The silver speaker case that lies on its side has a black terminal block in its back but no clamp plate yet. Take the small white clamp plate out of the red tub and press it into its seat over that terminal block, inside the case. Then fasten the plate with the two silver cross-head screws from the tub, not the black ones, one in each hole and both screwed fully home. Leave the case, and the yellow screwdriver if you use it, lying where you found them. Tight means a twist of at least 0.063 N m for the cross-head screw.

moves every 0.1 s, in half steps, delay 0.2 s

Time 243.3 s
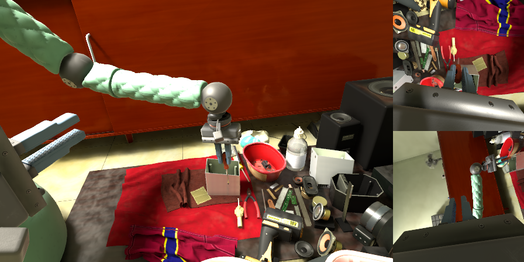C532 R456540321546500589500600500014e314584289 L511631403506599491407509534016e391560457

L525502397477510499500
L521502411483508499500
L517500425490506498500
L512498446494502498500
L507498468
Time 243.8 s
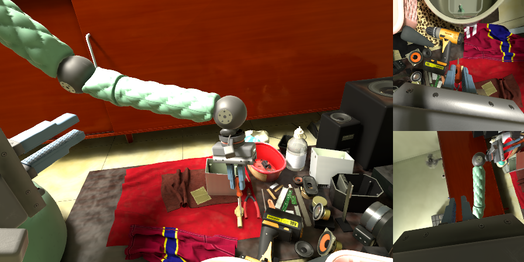C532 R456540321546500589500600500014e314584289 L517633376505596472410516540016e399558440

L501500487498500499500
hold
hold
hold
R499500502 L500500500
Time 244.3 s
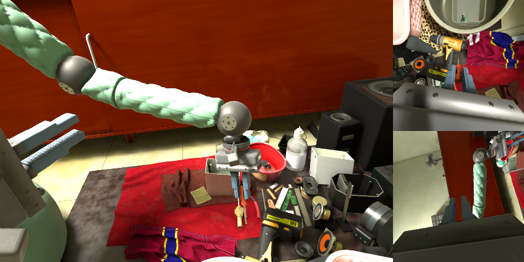C532 R456540321546500589500600500014e314584289 L518633370505595470410518540016e401557435

R499510502e507514505 L500510500e503512488
R500526500e507530503 L499524502e502528490
R500540500e504542500 L497540501e503538493
R497548501e500542500 L500546500e506538492
R497548501e499542502 L500548500e506538492
R499542502e504542502 L499540502e505538493
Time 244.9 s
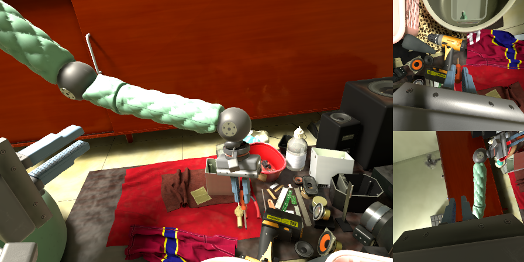C532 R456546321546500589500600500014e314589290 L518639370505595470410517540016e401562434

R499536502e504542500 L499536502e504538495
R497538501e505542498 L498536499e504540495
R498538499e505542498 L498538499e505538493
R500540500e504542500 L499540502e505538493
R499536502e504542500 L499538502e504538495
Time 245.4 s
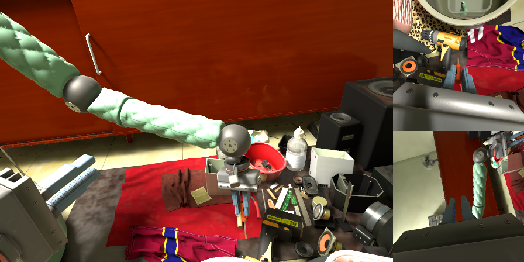C532 R456558321546500589500600500014e314600290 L518651370505595470410518540016e401573434

R499534502e504540500 L500532500e504538495
R497532501e505542498 L500530500e504538495
R500522500e510540498 L500522500e503536499
R500508500
hold
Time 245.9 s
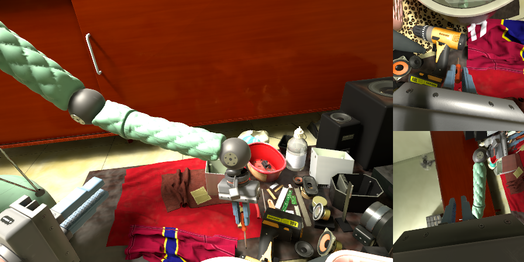C532 R456569321546500589500600500014e314611290 L518661370505595470410518540016e401584434

R497496501
hold
hold
L498508499
L498518499
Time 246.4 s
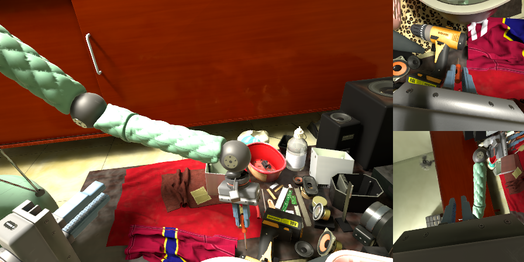C532 R456570321546500589500600500014e315614290 L518663370505595470410518540016e401587434

L499518502
L499512502
L500506500
hold
hold
